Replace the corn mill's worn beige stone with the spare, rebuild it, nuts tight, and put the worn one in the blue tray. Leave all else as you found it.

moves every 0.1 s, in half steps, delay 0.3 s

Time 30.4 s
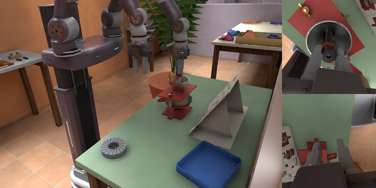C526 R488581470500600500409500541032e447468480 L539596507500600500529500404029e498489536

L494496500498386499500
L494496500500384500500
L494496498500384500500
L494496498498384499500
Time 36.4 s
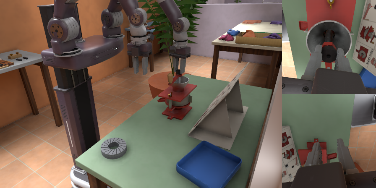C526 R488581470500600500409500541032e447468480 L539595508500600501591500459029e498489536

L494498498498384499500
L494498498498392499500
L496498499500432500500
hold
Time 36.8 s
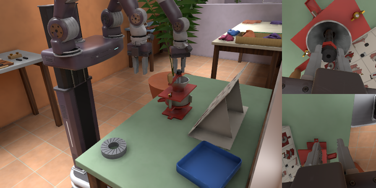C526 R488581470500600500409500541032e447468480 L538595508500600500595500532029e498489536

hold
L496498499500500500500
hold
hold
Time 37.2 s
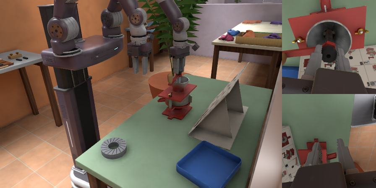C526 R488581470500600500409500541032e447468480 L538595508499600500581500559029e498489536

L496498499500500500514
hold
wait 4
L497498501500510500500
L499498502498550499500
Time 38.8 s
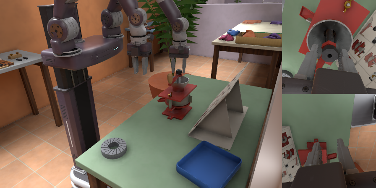C526 R488581469500600500409500541032e447468480 L538595507500600500587500451043e498489536

L497498501500622500500
L498498499500618500500
L497498501500620500500
Re503504499 L499498502501620498500e506496496
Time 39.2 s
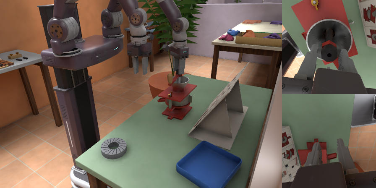C526 R488581470500600500409500541032e447468480 L538595507500600500504500400043e498489536

L499498502501620498500
L497498501500620500500
L497500501502620501500
L497498501500620500500
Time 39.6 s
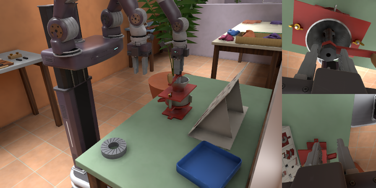C526 R488581470500600500409500541032e447468480 L538595507500600500432500426043e498488536

L497498501500618500500
L497498501501620498500
L497498501501614498500
L497498501500598500500
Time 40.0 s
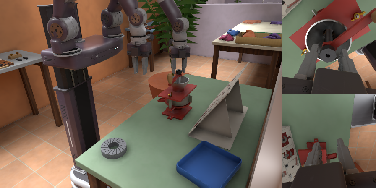C526 R488581470500600500409500541032e447468480 L538595507499600500402500519043e499489536

L497498501500574500460
L500498500500538500460
L500498500500512500464
hold
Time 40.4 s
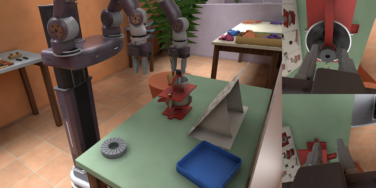C526 R488581470500600500409500541032e447468480 L538595507500600500434500575043e499489536

L497498503500492500500
L497498503500452500500
L497498503500408500500
L497498503500388500500
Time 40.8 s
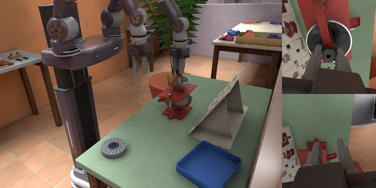C526 R488581469500600500409500541032e447468480 L538595507500600500443500582029e499489536

L497498503500384500500
L497498503500382500500
L497498503500384500500
L495498502500384500500
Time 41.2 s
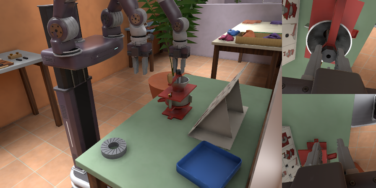C526 R488581469500600500409500541032e447468480 L538595507500600500405500530029e498488536

L494498504500382500500
L494498504500386500500
L492498504500384500500
L493498502498384499500
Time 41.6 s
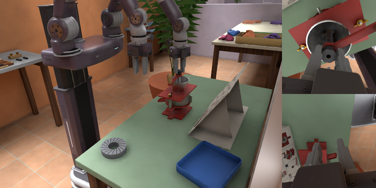C526 R488581470500600500409500541032e447468480 L539595507500600500415500447029e498489536

L493498502498384499500
L493498502500384500500
L493498502498384499500
L493498502498384499500
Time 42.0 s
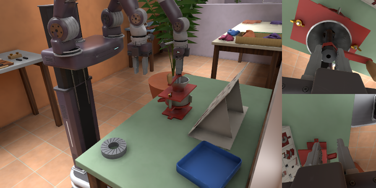C526 R488581470500600500409500541032e447468480 L539595507500600500496500400029e498489536

L492498499498386499500
L492498499500386500500
L494498500498384499500
L494498498498384499500
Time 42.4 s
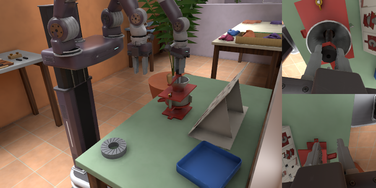C526 R488581470500600500409500541032e447468480 L539595508500600501573500432029e498489536

L494498498500384500500
L494498498500384500500
L494498498500390500500
L496498499500432500500
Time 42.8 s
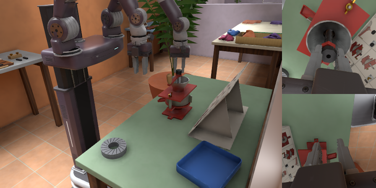C526 R488581470500600500409500541032e447468480 L538595508500600501600500500029e499489536

hold
hold
hold
L496498499500500500514
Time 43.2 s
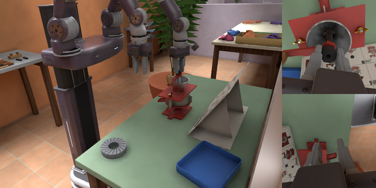C526 R488581470500600500409500541032e447468480 L538595508499600500581500559029e498489536

hold
hold
hold
hold
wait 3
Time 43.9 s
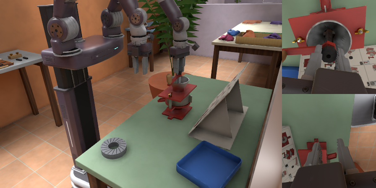C526 R488581470500600500409500541032e447468480 L538595507499600500581500559043e498489536

L499498502500526500500
L499498502500574500500
L497498501498608499500
L497500501498620499500
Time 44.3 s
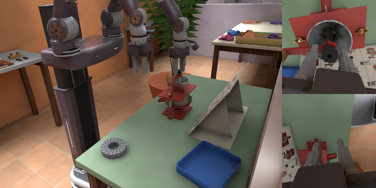C526 R488581470500600500409500541032e447468480 L538595507499600501585500553043e498489536

L497498501500618500500
L498498499501620498500
L500498500500620500500
L499498502500620500500
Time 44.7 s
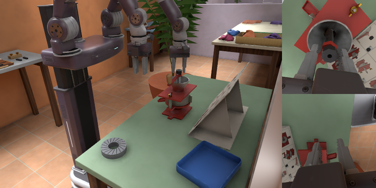C526 R488581470500600500409500541032e447468480 L538595507500600500596500471043e498489536

L499498502500618500500
L497498501500620500500
L497498501500620500500
L497498501500620500500
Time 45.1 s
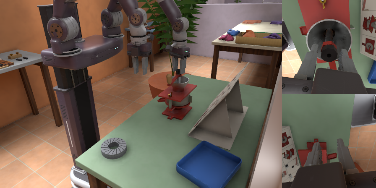C526 R488581470500600500409500541032e447468480 L538595507500600500538500407043e498489536

L497498501500620500500
L497498501500620500500
L497498501500620500500
L498498499501620498500
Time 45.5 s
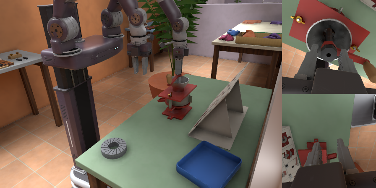C526 R488581470500600500409500541032e447468480 L538595507500600500450500413043e498489536

L500498500501620498500
L497498501500620500500
L497498501500620500500
L499500502500618500500
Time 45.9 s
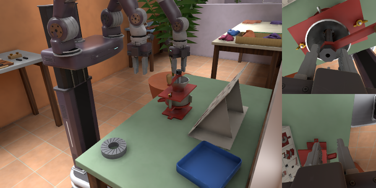C526 R488581470500600500409500541032e447468480 L538595507500600500401500485043e498489536

L499498502501608498500
L497498501501584498500
L497498501500550500460
L497498501500522500460
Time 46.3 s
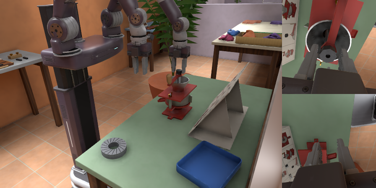C526 R488581470500600500409500541032e447468480 L538595507500600500429500571043e498489536

L497498503500504500471
hold
L497498501500474500500
L497498501500428500500
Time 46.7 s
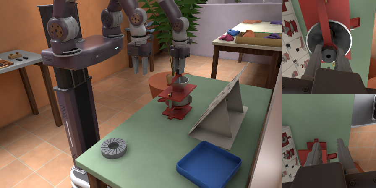C526 R488581469500600500409500541032e447468480 L538595507500600500442500581029e498489536

L497498503500396500500
L497498503500386500500
L497498503500386500500
L497498503500384500500
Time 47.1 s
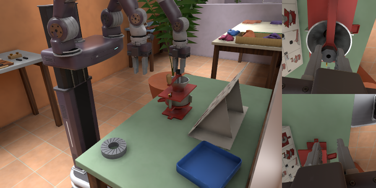C526 R488581469500600500409500541032e447468480 L538595507500600500408500538029e498489536

L495498502500386500500
L495498502500384500500
L495498502498384499500
L495498502498384499500
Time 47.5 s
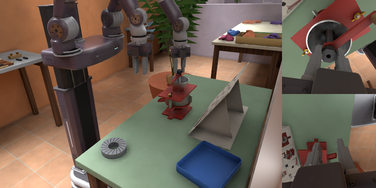C526 R488581469500600500409500541032e447468480 L539595507500600500406500465029e498489536

L493498502500384500500
L493498502498384499500
L493498502498386499500
L493498502498384499500
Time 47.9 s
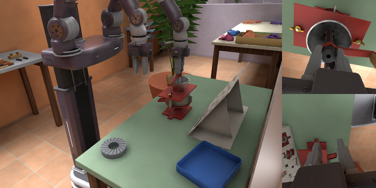C526 R488581470500600500409500541032e447468480 L539595507500600500475500403029e498489536

L493498502498386499500
L494498500498386499500
L494498500498386499500
L494498500498384499500
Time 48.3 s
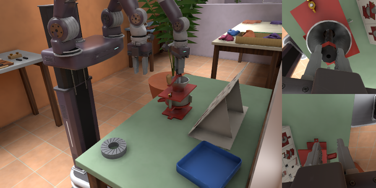C526 R488581470500600500409500541032e447468480 L539595507500600501549500413029e498489536

L494498500500384500500
L494498498500386500500
L494498498498386499500
L494498498500384500500
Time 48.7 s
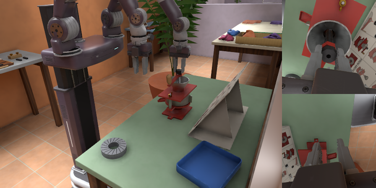C526 R488581470500600500409500541032e447468480 L539595508500600501598500480029e498489536

L496498499500408500500
L496498499500454500500
hold
hold
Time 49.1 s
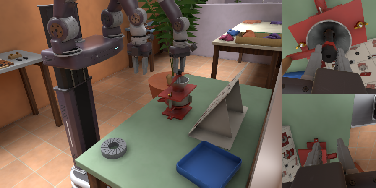C526 R488581470500600500409500541032e447468480 L538595508499600500584500555029e498489536

L496498499500500500514
hold
hold
hold
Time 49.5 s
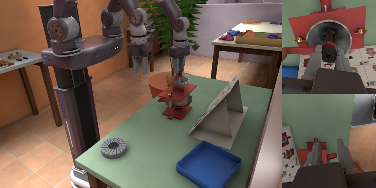C526 R488581470500600500409500541032e447468480 L538595508499600500580500559031e498489536

L499498502500510500500
L499498502500550500500
L497498501498594499500
L497498501498616499500
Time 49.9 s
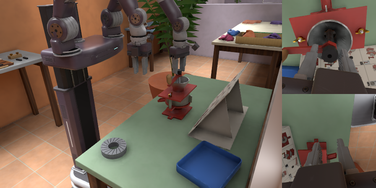C526 R488581469500600500409500541032e447468480 L538595507499600500582500557043e498489536

L497498501501620498500
L497498501501620498500
L497500501500622500500
L499500502500620500500
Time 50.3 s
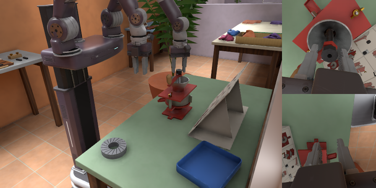C526 R488581470500600500409500541032e447468480 L538595507500600500599500483043e498489536

L500498500500620500500
L500498500500620500500
L497498501500620500500
L497498501500620500500
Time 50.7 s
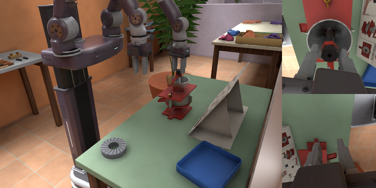C526 R488581470500600500409500541032e447468480 L538595507500600500537500407043e498489536

L497498501500622500500
L497498501501620498500
L497498501501622498500
L497498501500620500500
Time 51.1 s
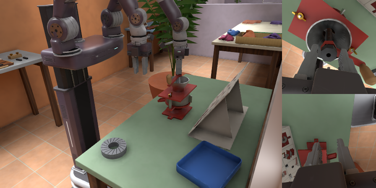C526 R488581470500600500409500541032e447468480 L538595507500600500461500408043e498489536

L499498502502620501500
L499498502501622498500
L498498499500620500500
L497498501500620500500
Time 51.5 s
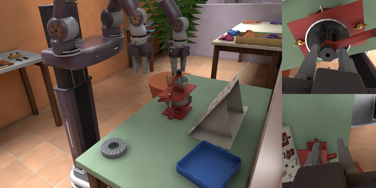C526 R488581470500600500409500541032e447468480 L538595507500600500401500485043e498489536

L497498501500616500500
L497498501501596498500
L498498499501572498460
L497498501500540500460
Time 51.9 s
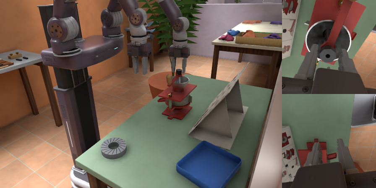C526 R488581470500600500409500541032e447468480 L538595507499600500419500558043e498489536

L499498502500512500467
hold
L497498503500492500500
L497498503500450500500
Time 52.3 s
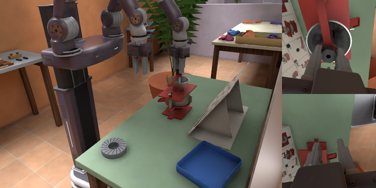C526 R488581469500600500409500541032e447468480 L538595507500600500443500582029e498489536

L497498503500406500500
L497498503500386500500
L497498503500380500500
L497498503498378499500
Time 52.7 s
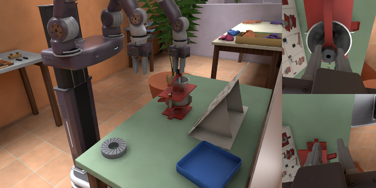C526 R488581469500600500409500541032e447468480 L538595507500600500418500558029e498489536

L496498505498378499500
L494498504498380499500
L494498504498380499500
L494498504498378499500
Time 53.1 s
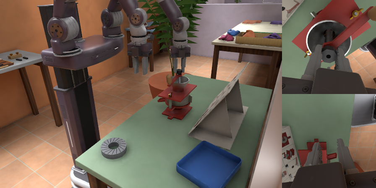C526 R488581469500600500409500541032e447468480 L539595507500600500404500473029e498489536

L492498504500380500500
L492498504498380499500
L493498502498382499500
L493498502498382499500
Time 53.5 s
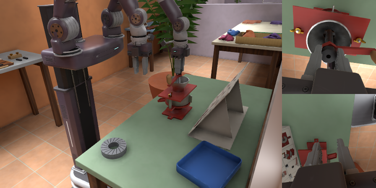C526 R488581470500600500409500541032e447468480 L539595507500600500461501408029e498489536

L491498501498380499500
L491496501498380499500
L492494499498388499500
L494492500498430499500
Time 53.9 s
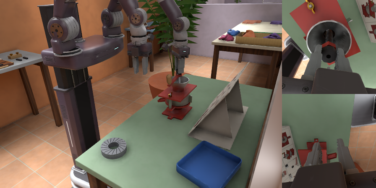C526 R488581470500600500409500541032e447468480 L539595507500600501546501411029e498489536

L494494500499474502500
hold
hold
L494486498500500500500
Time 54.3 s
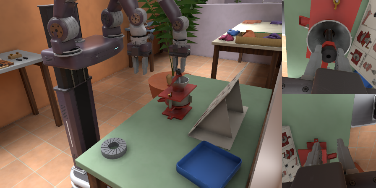C526 R488581470500600500409500541032e447468480 L539594508500600500585500447029e498488537

L496472501
L495460507500506500500
R499498502 L497462520500516500500
R518498515503502499500 L499496551500534500500
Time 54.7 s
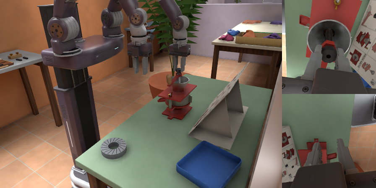C526 R488581470500600500409500541032e447468480 L538592508500600500585500447029e497487537

R541496532505506498500 L502534577502550501500
R567496550506508496500 L505556587502558501500
R586496563508510496500 L503562591500560500500
R593496566510510495500e527520512 L501562590500560500500e535520532
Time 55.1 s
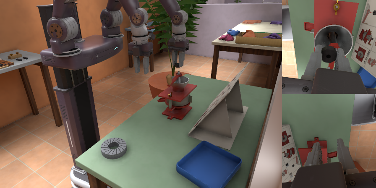C526 R492581472501600502410500543032e449469481 L538591517500600500570500428029e497484543

R592494568511510493500 L500560587501560498500
R594494568512510491500 L500562587501560498500
R591500565512510491500 L501560585503558499500
R584520561511510493500 L500560587503560499500
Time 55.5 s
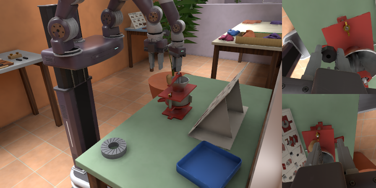C526 R512580486504600507413499550032e459476486 L539605536500600499531499405029e504488550

R574542553509508493500 L501560585501560498500
R547554534507506494500 L500562587501560498500
R520552514 L500562587501560498500
R503532503 L499564585503558499500
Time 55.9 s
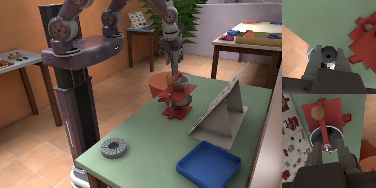C526 R530585499508599514417499556032e469487490 L539618554500600499488499401029e512497560

L499566578503554497500
L500576564501544496500
L500586547501534498500
L499578527503520499500
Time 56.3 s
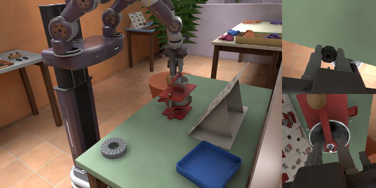C526 R533592501510598515418499557032e473493491 L540632572499600499447499415029e518509572

L500560511
L499542502501502498500
L496530499
L496514499
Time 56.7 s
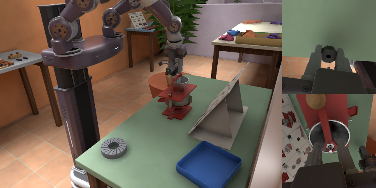C526 R534592501510598515418500557032e473492491 L540649579500600500434499425029e521524577

L498504499
hold
hold
hold
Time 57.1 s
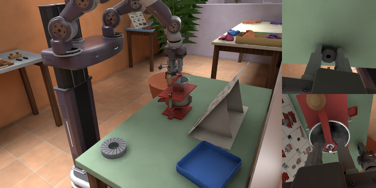C526 R533592501510598515418500557032e473492491 L540652579500600500434500425029e521528578

R496518494498500499500
R495536490496498501500
R495542492
R495536496
R496520499
